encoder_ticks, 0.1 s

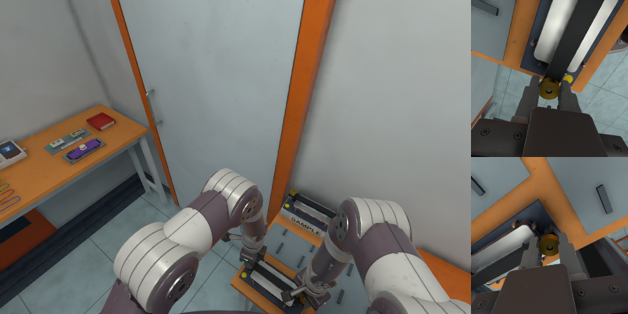R joints 4 2 90 88 100 0 -49, 255 -203 68, -1 1 -100, -82 -57 0, 27. L joints -36 46 36 84 0 15 -75, 367 -33 68, 0 0 -100, -93 36 0, 29. Torso joints 876. Base. Camera 24 3 902, 72 4 -69, 5 -100 0
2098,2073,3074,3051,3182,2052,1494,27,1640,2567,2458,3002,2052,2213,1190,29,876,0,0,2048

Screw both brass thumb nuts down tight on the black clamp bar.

2098,2074,3072,3052,3182,2052,1494,17,1640,2567,2458,3002,2051,2215,1179,19,876,0,0,2048
